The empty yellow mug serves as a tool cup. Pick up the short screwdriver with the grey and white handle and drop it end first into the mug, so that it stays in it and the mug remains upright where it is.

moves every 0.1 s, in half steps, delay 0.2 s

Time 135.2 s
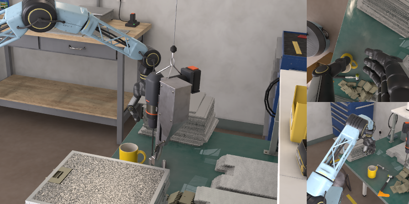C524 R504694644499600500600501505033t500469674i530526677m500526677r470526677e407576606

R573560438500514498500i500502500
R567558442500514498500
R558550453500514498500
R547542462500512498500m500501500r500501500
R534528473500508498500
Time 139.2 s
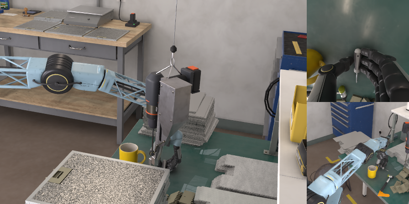C524 R523732623494600501599506491019t500477676i530516678m500520678r470518678e419628604

Rt500515494i500493497m500492497r500492497
hold
hold
R498500500m500493498
R498496500
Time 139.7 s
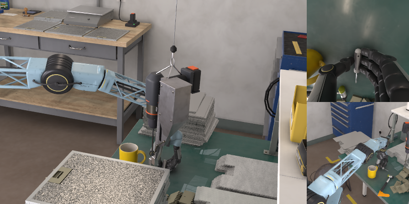C524 R523732623494600501599506491015t500479675i530516678m500518677r470516677e419628604

R498484500
R496470500500502498500
R494452499503508494500e497418468
R488442497505512490500e490386453
R486432495509516483500e483368437
R480428500510518479500e474364432
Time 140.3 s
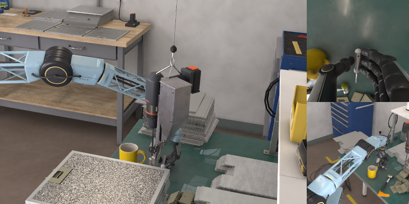C524 R522724623497600502599503487015t500479675i530516678m500518678r470516677e418614599

R476428500512522477500e466370431
R474430498516524475500e458376431
R470434501518528472500e452384434
R464434499522530470500e443384443
R460434499525532468500e438384459
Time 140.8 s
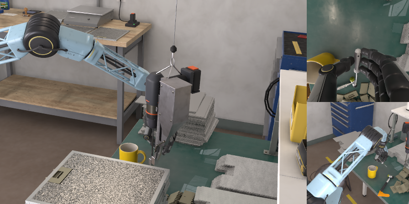C524 R518709623517598510594487470015t500479675i530516678m500518678r470516677e412587586

R454436498529532467500e433390472
R452440498531532467500
R450448498536532469500
R450454498538530469500
R448464498538528469500
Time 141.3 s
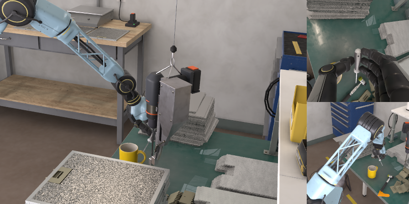C524 R506692623551583524573473438015t500479675i530516678m500518678r470516677e393555577

R448470500539526469500
R450478500542526470500
R452486498544522472500e499516440
R456494502542518472500e511534437
R460500505538516475500
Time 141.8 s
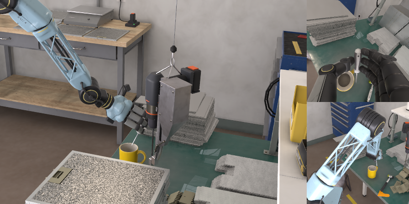C524 R495684623574559532552481417015t500479675i530516678m500518678r470516677e386548570

R468506501532514479500
R476506500527510482500
R484506501519504486500
R490506503513502491500
hold
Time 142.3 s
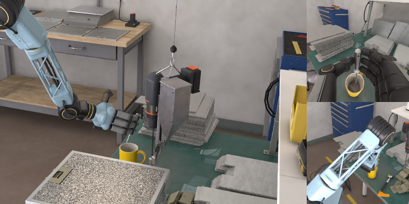C524 R487684623587535535539497408015t500479675i530516678m500518678r470516677e389557558

R500502502
hold
hold
hold
R500506500
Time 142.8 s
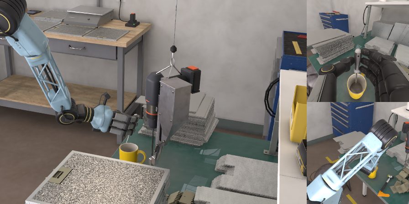C524 R486684624588531536538500408015t500479675i530516678m500518678r470516677e391561555

R500512500
R498526498
R498536498
R498546496
R500552498
R498550496
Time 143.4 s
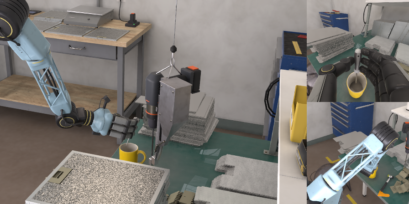C524 R486690623588531536538500408015t500479675i530516678m500518678r470516677e395568553

R498544496
R498532496e514528501
R500520498e510516503
Re504508504
R498502500
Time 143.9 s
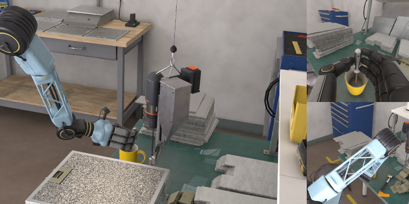C524 R486700623588531536538500408015t500479675i530516678m500518678r470516677e399576552

hold
hold
R500498500
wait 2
R500498500
hold
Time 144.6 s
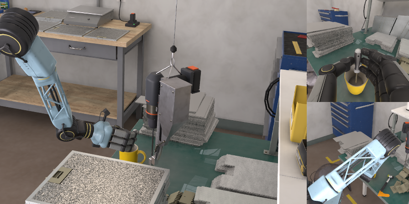C524 R486701623588531536538500408015t500479675i530516678m500518678r470516677e399577552

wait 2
Rt500506498i500496499m500496499r500496499
Rt500499500i500499500m500499500r500499500
Ri500501500m500501500r500501500
hold
Rt500500499i500501500m500501500r500502500
Rt500499500i500501500m500502500
Rt500495500i500505500m500505500r500505500
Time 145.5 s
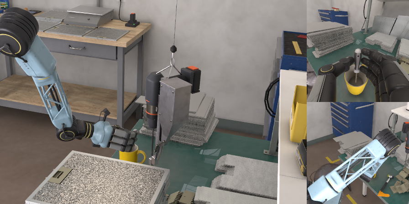C524 R486701623588531536538500408019t500477676i530517678m500520678r470517678e399577552

Rt500492500i500509500m500507500r500509500
Rt500494500
Rt500498500i500505500m500503500
hold
Ri500501500
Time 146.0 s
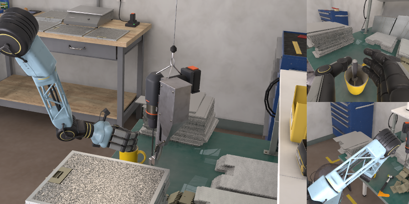C524 R486701623588531536538500408032t500471676i530525678m500526678r470526678e399576552

R498494500t500496500i500504500m500504500r500504500
R498486498t500493500i500508500m500507500r500508500
R496470498t500490500i500510500m500510500r500510500
R494454497t500489500i500511500m500510500r500510500
R485434493i500507500r500507500
R473422488m500504500e454424500
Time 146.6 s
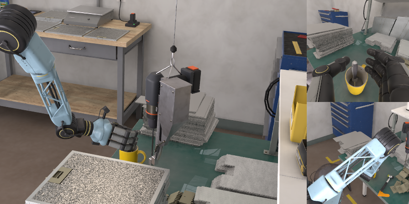C524 R485696623588531536538500408051t500462676i530537678m500537678r470537678e397572552

R463418485e446418499
R456424484e444424497
R460442483e450440496
R471460486
R483478493
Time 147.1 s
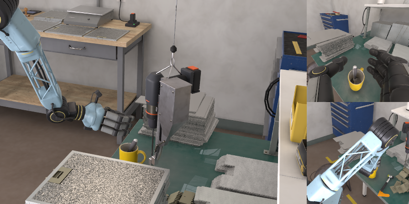C524 R476678619588531536538500407059t500458676i530540678m500540678r470540678e384553552

R494490497
hold
hold
hold
hold
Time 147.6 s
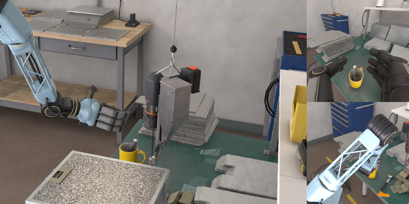C524 R474675618588531536538500408059t500457676i530540678m500540678r470540678e381550552

hold
hold
hold
hold
hold
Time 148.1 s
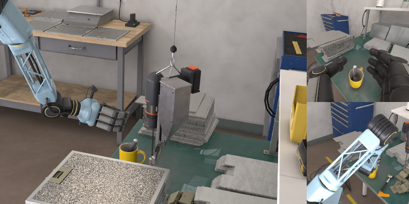C524 R474675618588531536538500408059t500457676i530540678m500540678r470540678e381550551

done
